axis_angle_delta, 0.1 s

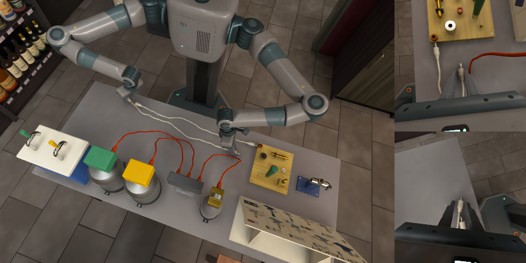R 401 -280 21, -7 -32 -94, -92 40 -7, 32. L 493 341 22, 5 33 -94, 100 4 7, 24. Base. Camera 968 269 1081, -43 -11 -90, -33 94 4

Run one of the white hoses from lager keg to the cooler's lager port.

right position: 0.0 0.0 -0.3; rotation: 0.98 -0.18 -0.07 0.1
left position: 0.0 0.0 -0.3; rotation: -0.63 0.65 0.42 0.1
base: 0.0 0.0 0.0
